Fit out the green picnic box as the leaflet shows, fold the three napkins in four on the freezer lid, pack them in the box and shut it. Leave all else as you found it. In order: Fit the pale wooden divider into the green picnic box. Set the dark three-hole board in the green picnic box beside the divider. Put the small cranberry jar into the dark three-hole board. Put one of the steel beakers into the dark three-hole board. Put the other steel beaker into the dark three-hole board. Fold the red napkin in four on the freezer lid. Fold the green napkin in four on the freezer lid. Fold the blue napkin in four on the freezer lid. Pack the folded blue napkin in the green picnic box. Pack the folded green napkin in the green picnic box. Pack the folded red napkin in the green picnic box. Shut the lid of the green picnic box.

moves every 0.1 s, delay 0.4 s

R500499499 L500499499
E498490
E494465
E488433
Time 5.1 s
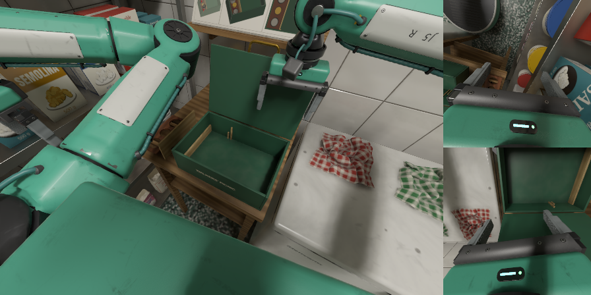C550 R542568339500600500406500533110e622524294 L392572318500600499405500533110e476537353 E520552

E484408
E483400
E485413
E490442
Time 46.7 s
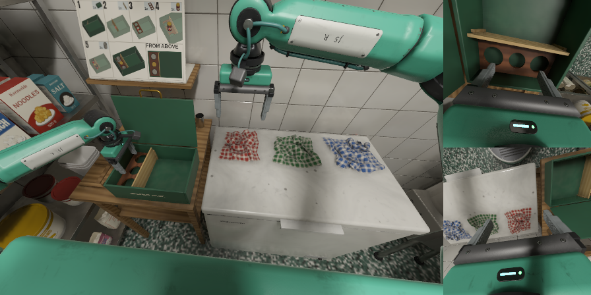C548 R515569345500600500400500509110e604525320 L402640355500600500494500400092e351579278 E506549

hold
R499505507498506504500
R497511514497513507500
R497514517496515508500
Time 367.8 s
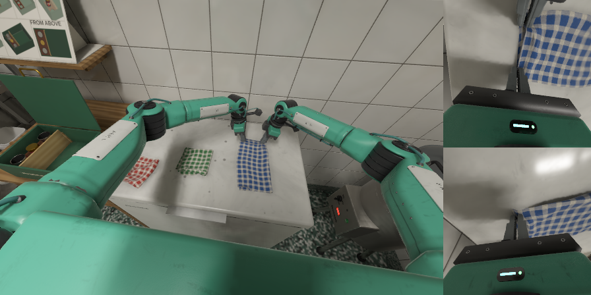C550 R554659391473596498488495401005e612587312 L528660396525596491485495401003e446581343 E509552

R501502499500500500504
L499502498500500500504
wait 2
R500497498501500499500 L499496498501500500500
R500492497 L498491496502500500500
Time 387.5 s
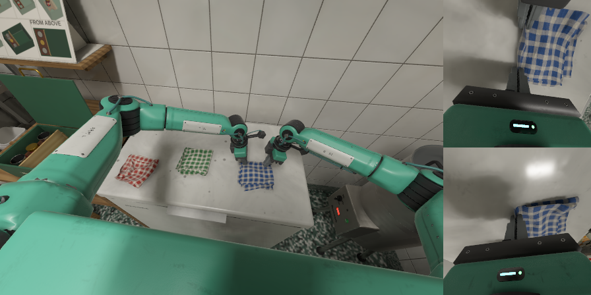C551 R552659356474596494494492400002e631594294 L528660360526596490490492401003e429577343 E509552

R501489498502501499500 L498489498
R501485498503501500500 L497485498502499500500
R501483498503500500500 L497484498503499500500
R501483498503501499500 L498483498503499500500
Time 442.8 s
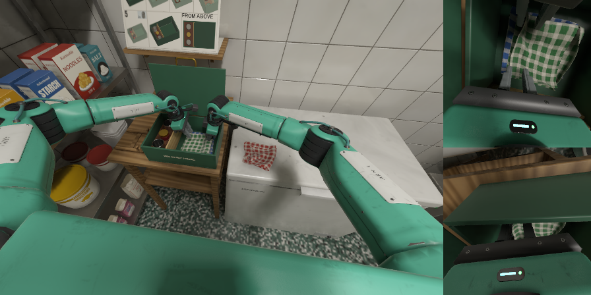C551 R486650390475596514490512401022e572586324 L460650394527596509491512401022e384570326 E509552

R501496501502500500500 L501496501502500500500
R501494504504500500500 L501494503504500499500
R501493505505500500500 L501493504505500499500
R501492504505500499500 L501493504505500500500
R502491503504500499500 L501490503505500500500
R501489502504500500500 L501489502505500499500
R501488502505500500500 L501488503505500499500
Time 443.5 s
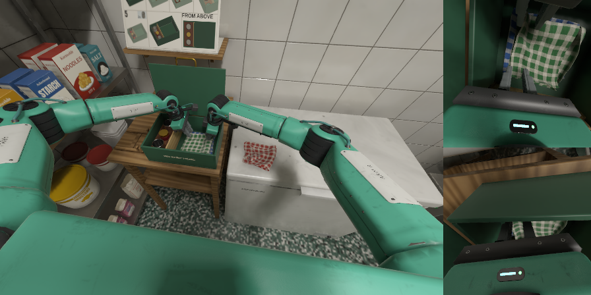C551 R486649391475595517490515402022e572585324 L460649395527596512491515401022e383570326 E509552

R501488502505500500500 L501488502504500500500
R500492501 L501492501
hold
hold
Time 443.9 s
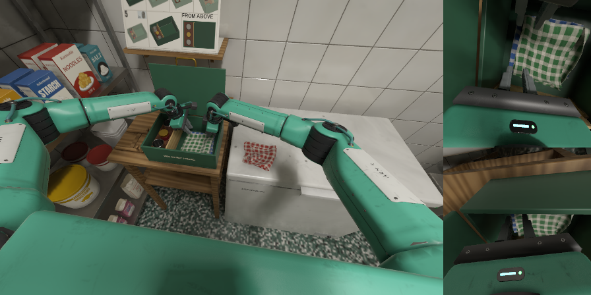C551 R486645393476594523490522403022e574583324 L460645397528594519491522403022e382568324 E509552

hold
R502486493499500500523 L501487493499500500523
R504474488497499500500 L501474487497500500500
R505470486496499500500 L501469485497499501500
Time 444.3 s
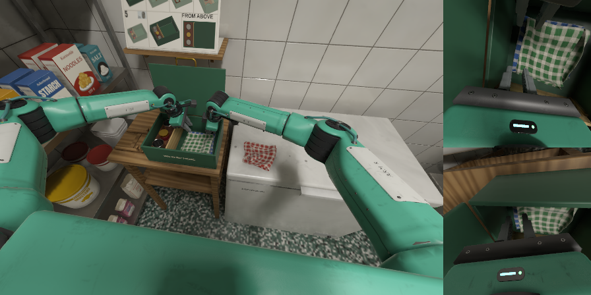C551 R486642394476593527490526404022e575582325 L460642399528593522491525404022e381567324 E509552

R504472485496499500500 L501471485496499501500
R503471486496499500500 L501472486496499500500
R506473488496498501500 L504473486496498500500
R519480490496494500500 L517480482496494501500e506489506
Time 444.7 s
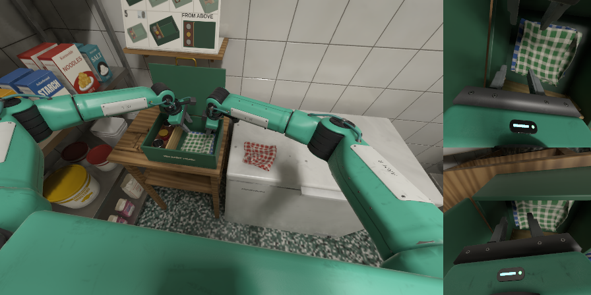C551 R486637391476594525491524403045e577579325 L461637396528594520491523403045e379565323 E509552

R533488492495489500500 L532487479496489501500e514491512
R540492495495486500500 L539491478495486500500e519496515
R539492495496485500500 L539492478495486500500e520497515
R537492494495486500500 L538493477496486500500e523497516
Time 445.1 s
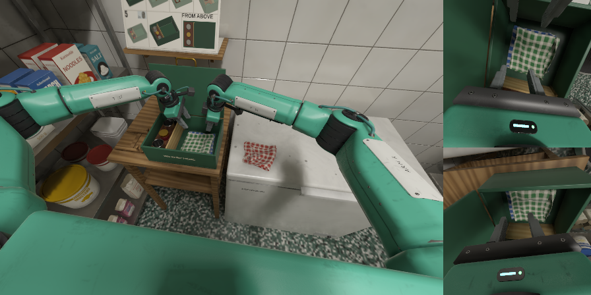C551 R488625386475595519493518402045e581574326 L462625390527595515493518402045e377560322 E509552

R536492494495486499500 L537492477496486500500
R535498495497485499500 L537498479497485499500
R533503496498485499500 L539503483498485499500
R532506496498486499500 L540506485498485499500
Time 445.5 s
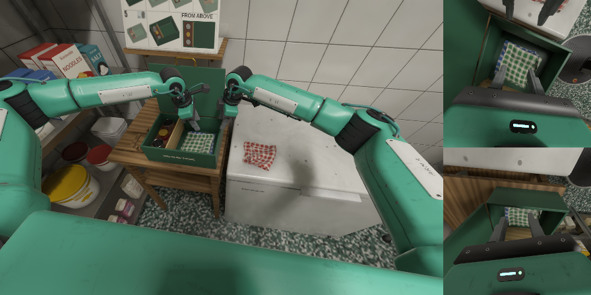C551 R501621384473596509510512401045e593572324 L475620382525596514510512401045e384557328 E509552

R531506496498486499500 L539506485499485499500
R531506496499485499500 L539506484499485499500
R531506495499485499500 L539505484499486499500e537504513
R532506495498486499500 L538505484499486499500e539502512
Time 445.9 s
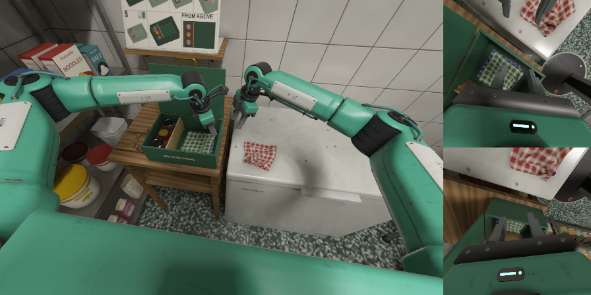C551 R519620382474597496535506406045e602572321 L494620373522596514534506406045e395557335 E509552

R531506496498485499500 L538506484499485499500
R531506497498485499500 L538506485498485499500
R530506497499486499500 L538506486499485499500
R526515497500487500500 L534514487500487500500
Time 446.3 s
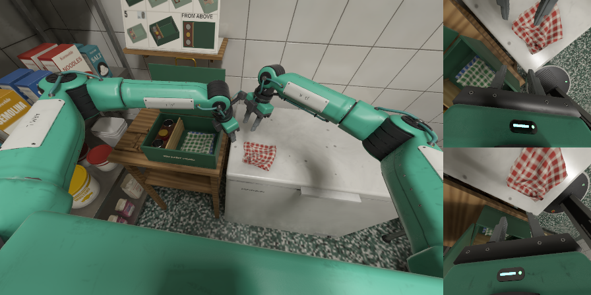C551 R533623381477597489555503416045e608573318 L511623367520596517555503416045e410559341 E509552

R522522497501488501500 L530522491501488501500
R519526497501489501500 L528526493502489501500
R519526498502489501500 L528526493502489502500
R519525498502489502500 L527525492502489502500
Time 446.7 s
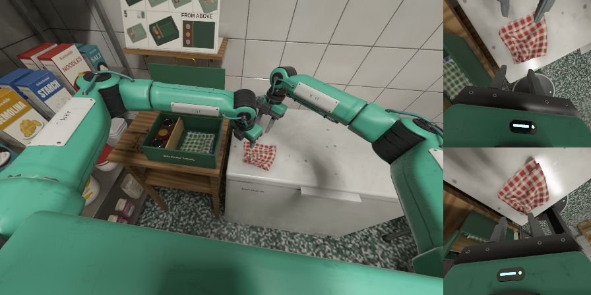C551 R546626380481596481572501431045e613572315 L528626361517597519572500431045e428561345 E509552

R519525498501489502500 L528524493502489501500
R519525498501489502500 L528525493502489501500
R518523498502490502500 L525523493501490501500
R511514498501494501500 L515513495501494501500
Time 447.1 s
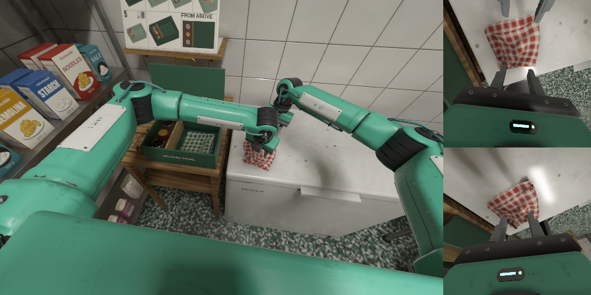C551 R556637379483596480584503445045e616577312 L542637358511597523584504445045e445568345 E509552

hold
L498499499
hold
hold
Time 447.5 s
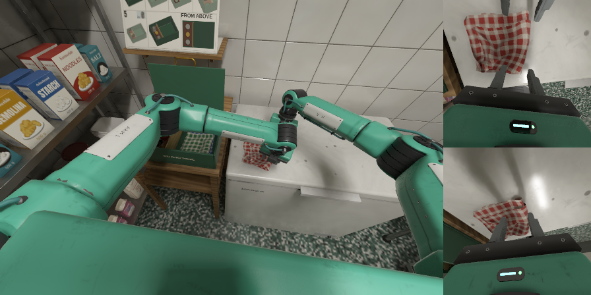C551 R564648379483596479591507460045e618581310 L554648356504597526591507460045e462575342 E509552

hold
R499499500
L498499500
hold
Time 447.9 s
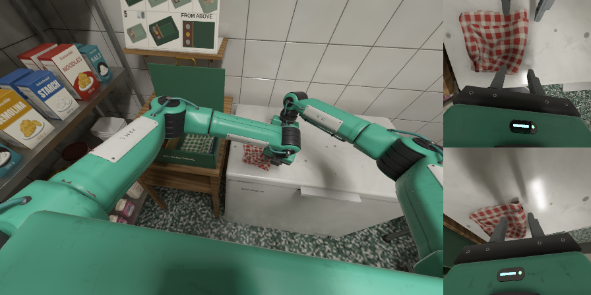C551 R565650379483596478592507461045e618582310 L555650355503596526592507462045e464576341 E509552

R498499499
L499499499
hold
R499503498500499500500 L499504500
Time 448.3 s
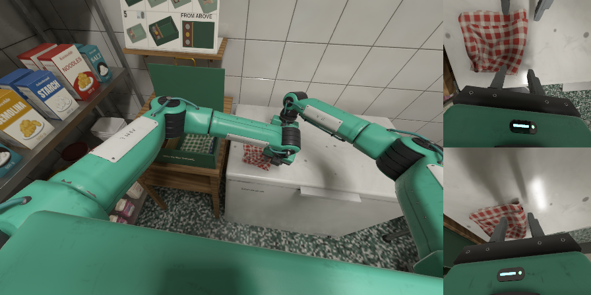C551 R565650379483596478592507461045e618582310 L555650355503596526592507461045e463576341 E509552

R499510496499499500500 L499511501501499499500
R500515495498499501500 L499516502502499499500
R500516494498499501500 L498518503503499499500
R500513495499499501500 L499515502
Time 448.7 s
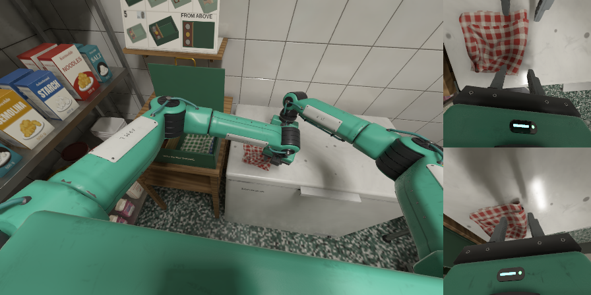C551 R565650379483596478592507461045e618582310 L555650356503596526592507461045e463576341 E509552

R499508497 L499508500
R499504499 L499504499
R499503499 L498503499
R499502499 L499502499e502499500
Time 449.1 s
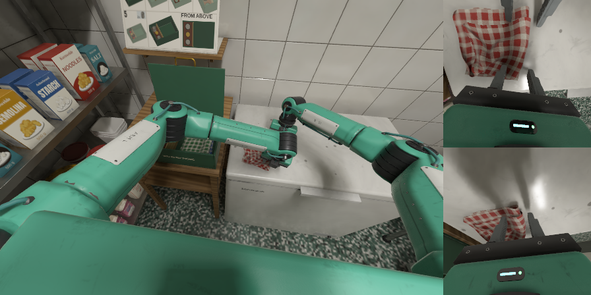C551 R565656378483595476593507463045e617585309 L555657357504596529593508463045e464580340 E509552

hold
hold
hold
R499500499 L499501499
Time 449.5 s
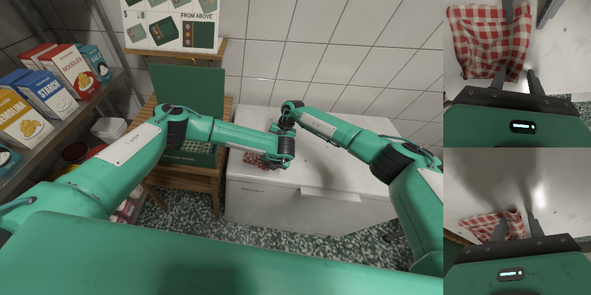C551 R565659377482595476593508463045e616586309 L555660357504595530593508463045e464582340 E509552

hold
R499501499
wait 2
R499501499500500500497 L499501499500500500497
hold
R498500499500500500497 L498501500500500501497
hold
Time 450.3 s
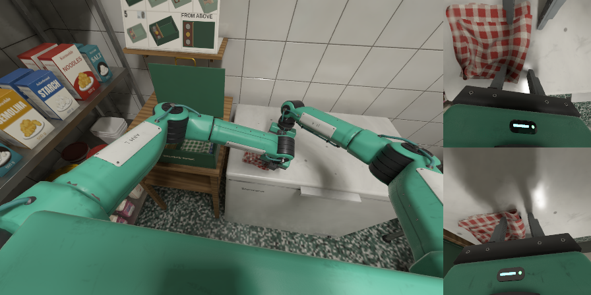C551 R565659378483595475593507463045e616586310 L555660357504595530593507463045e464581340 E509552

R498500499500500501497 L498501500500500500497
hold
R498500499501500500497 L498501500501500501497
hold
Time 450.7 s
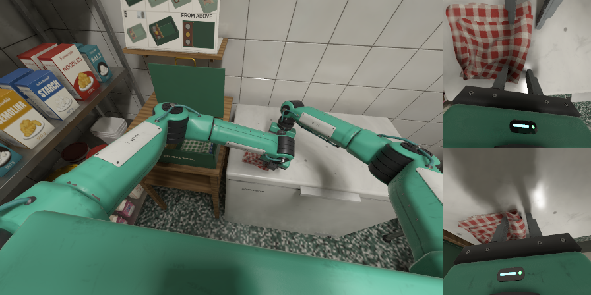C551 R565659378483595475593507463039e616586310 L555660357504596529593507463039e464581340 E509552

R499500499500500500497 L499501500500500500497
hold
R499500499500500501497 L498501500500499500497
hold
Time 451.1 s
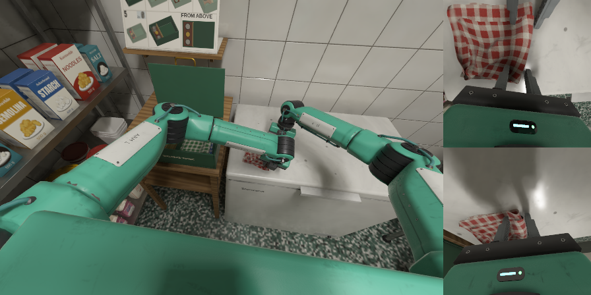C551 R565659378483595476593507463033e616586310 L555660357504595530593507463034e464581340 E509552

R499500499500500500497 L499501500501500501497
hold
R499500499500500500497 L499501500500500500497
hold
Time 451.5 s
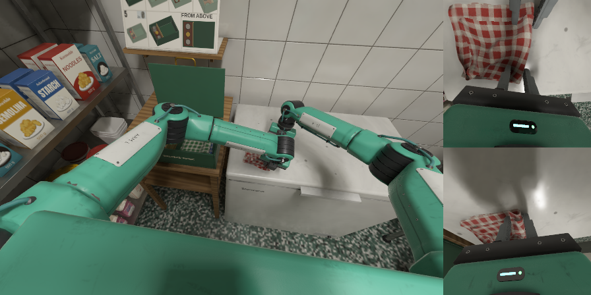C551 R565659377482595476593508463027e616587310 L555660357504596529593507463028e464581340 E509552

R499500499500500500497 L499501500500500500497
hold
R499500499500500500497 L499500500500500500497
hold
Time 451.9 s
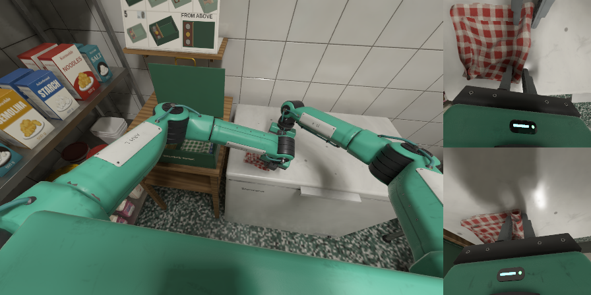C551 R565659378482595476593508463022e616587310 L555660357504595529593508463022e465581340 E509552

R500500499500500499497 L499501499501500500497
hold
R499500499500500500497 L498500499500500500497
hold
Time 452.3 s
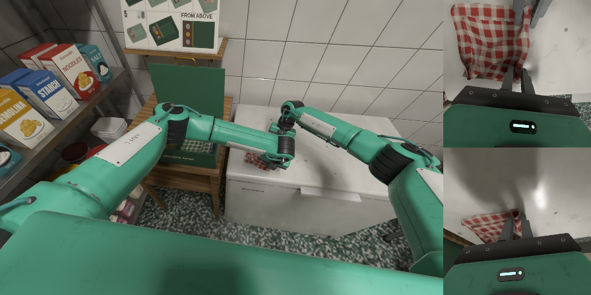C551 R565659378482595476593508463016e616587310 L555660357504596529593508463016e464581340 E509552

L499501500500500500497
hold
L498501499500500500497
hold
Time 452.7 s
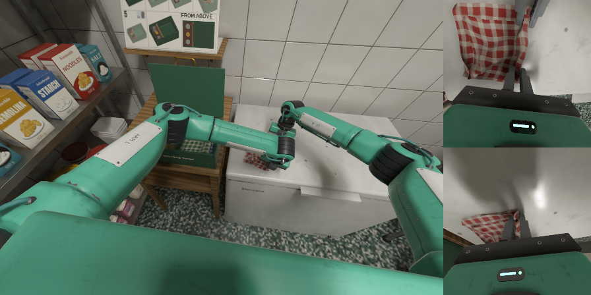C551 R565659378482595476593508463011e616587310 L555660357504595530593508463012e465581340 E509552

R498500500 L498501499
hold
R498500499
R498500499 L497501500
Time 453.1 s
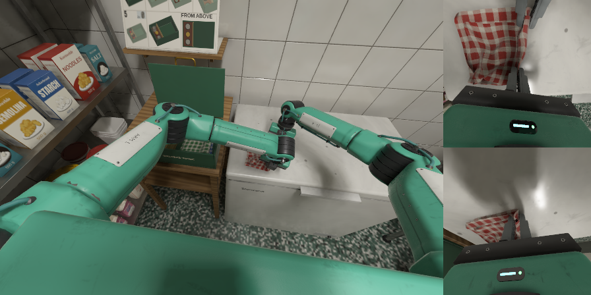C551 R565659377482595475593508463011e616587309 L555660357504595530593508463003e465581340 E509552

hold
R498500500
L497501499
R498500500
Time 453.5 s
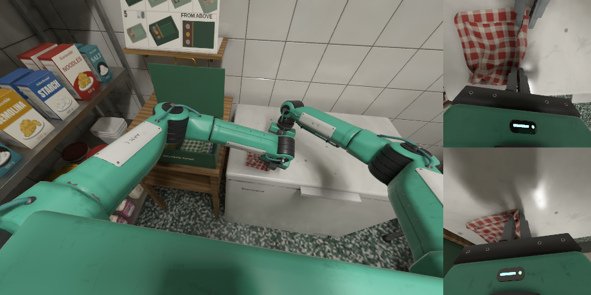C551 R565659378482595475593508463011e616587310 L555660358504595530593508463003e464581340 E509552

L497501500
R498500500
hold
R497500500 L497501500
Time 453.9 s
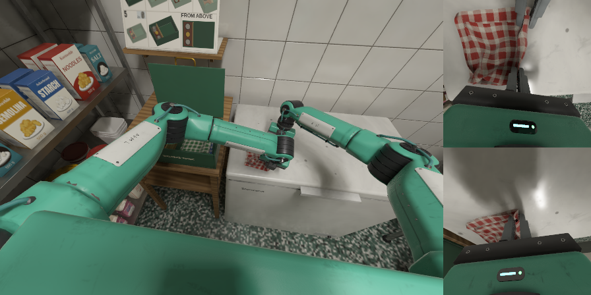C551 R564659378482595475593508463011e615587310 L554660358504595530593508463003e464581341 E509552

hold
hold
R498500499 L497502500
hold
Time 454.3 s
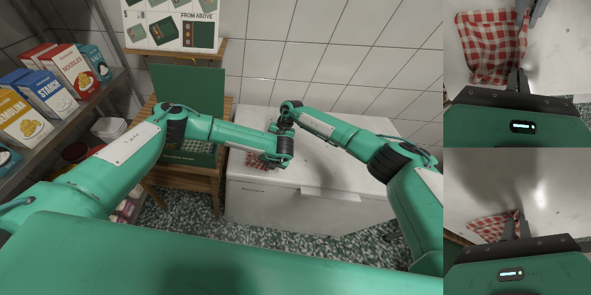C551 R564659378482595475593508463011e615587310 L554660358504595530593508463003e464580341 E509552

R498500500
hold
hold
hold
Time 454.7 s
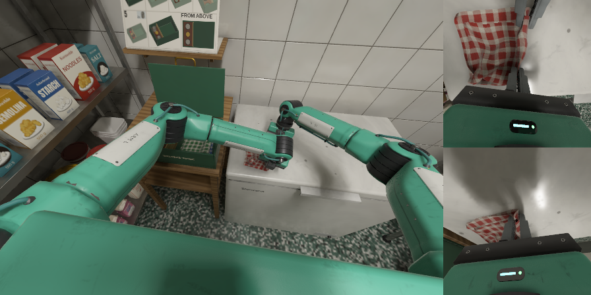C551 R564659378482595475593508463011e615587310 L553660358504595530593508463003e463580341 E509552

R499500499500500500494
R499500499500500500494
hold
hold
hold
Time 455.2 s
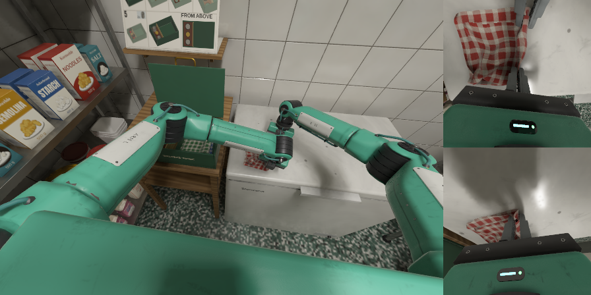C550 R563659378482595475593508463011e614587310 L553660358504595530593508463003e463580341 E509552

hold
R499499499 L498500500
R499498499 L498499500
R499498500
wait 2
L499499499
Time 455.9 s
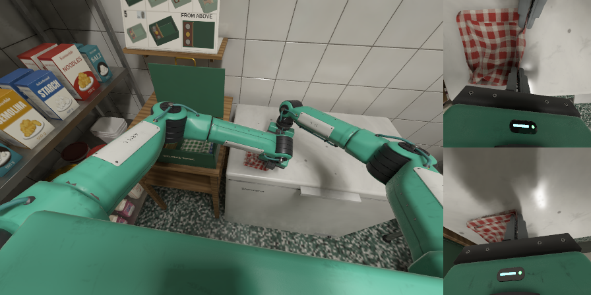C551 R563659378482595475593508463003e615587310 L553660358504595530593508463003e463580341 E509552

R499498499 L499498499
R498495499 L498495499
R496491500 L496491500
R496490500500500499500 L496489500
R496490500 L496489500
R496490500 L496490500
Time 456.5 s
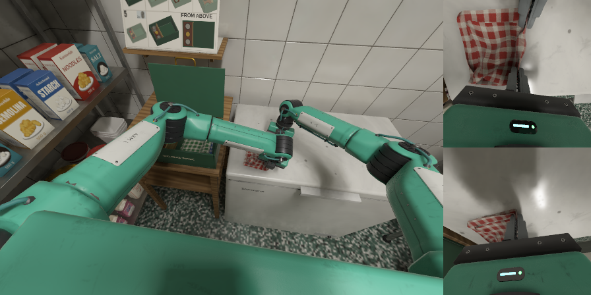C551 R563659378482595475593508463003e615586310 L553659358503595530593508463003e463580341 E509552

R496490500 L497490500
R496490500 L497489500499500499500
R495489500 L496488500
R494486501500500499500 L494486501
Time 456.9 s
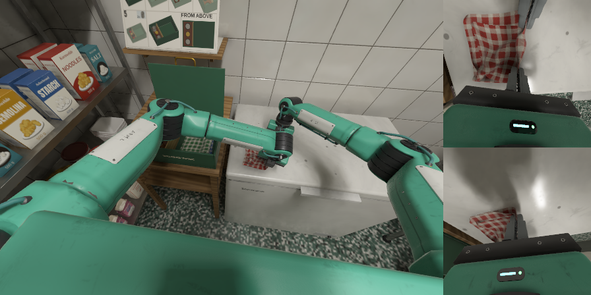C551 R562656378483595475593507463003e615585311 L552656358504595530593508463003e461578342 E509552

R494482501 L494483501500500499500
R494480501500500498500 L494481502
R494481501499500498500 L493480502499500499500
R494481502 L493481501499500498500
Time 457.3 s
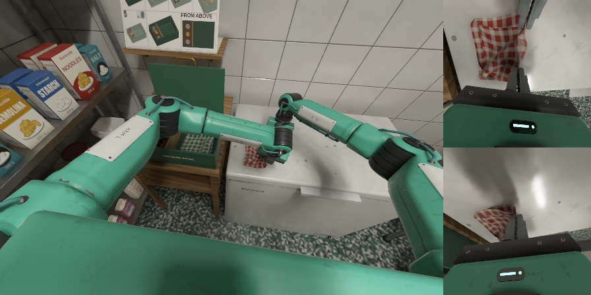C551 R561651378483595475593507463003e614583311 L551651359504596529593507463003e459576342 E509552

R495481502499500499500 L494482501
R496488500 L496488500
hold
hold
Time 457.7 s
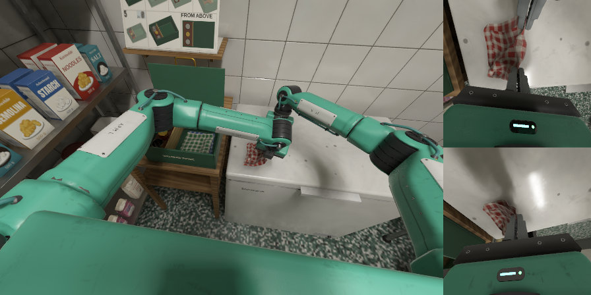C551 R559644379485596475593505463003e613579313 L549644360506596529593506463003e455572344 E509552

hold
hold
R497489499500501499500 L496490500500501499500
R495480500500502498500 L494480501499502498500
